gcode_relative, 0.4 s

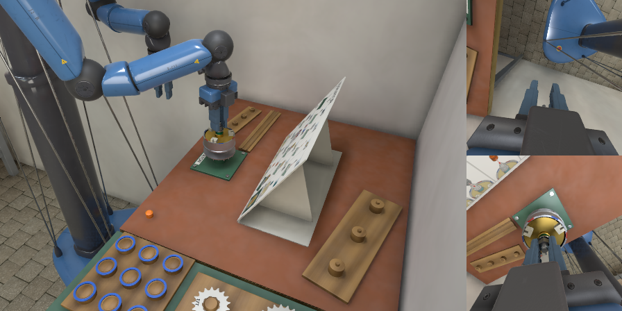R 454 6 135, 0 0 -100, -48 -88 0, 18. L 215 145 115, 0 0 -100, -100 -4 0, 24. Base. Camera 752 -805 704, -24 75 -62, 95 31 1

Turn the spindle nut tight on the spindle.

T1 G91 G1 X0.2 Y0.7 Z-0.3 A0.0 B0.1 C-29.7 S0.0
